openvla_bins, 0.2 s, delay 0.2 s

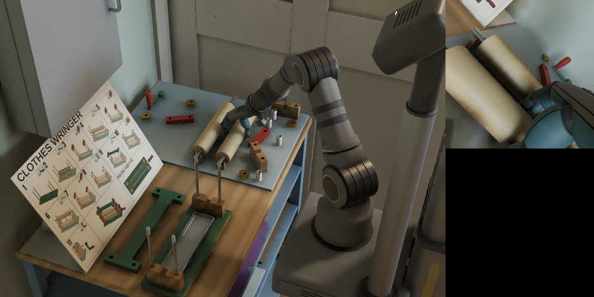R 40 -38 1913, 1 76 65, -93 -24 29, 39, tips 13 12 105, 18 64 106, 4 64 105. Base. Camera 1249, -1 -76 -65

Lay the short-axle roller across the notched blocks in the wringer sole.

128 123 124 128 128 128 65 128 129 128 128 126 128 128 127 128 128 128 128
